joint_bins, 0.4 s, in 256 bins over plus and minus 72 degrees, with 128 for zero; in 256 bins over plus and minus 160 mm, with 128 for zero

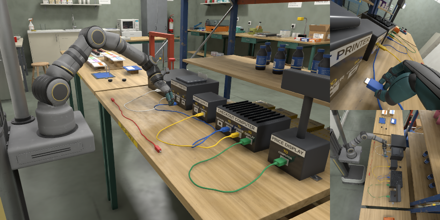R joints -28 43 -13 80 143 -67 -43, 569 39 44, 28 -8 -96, -10 -99 5, 11, tips 13 27 104, 18 52 105, 3 48 105. Torso joints 512. Base. Camera 21 -996 444, 42 84 -35, 89 -45 0

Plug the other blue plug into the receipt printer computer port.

129 133 128 121 129 124 128 0 128 128 128 128 128 128 128 128 128 128 128 128 128
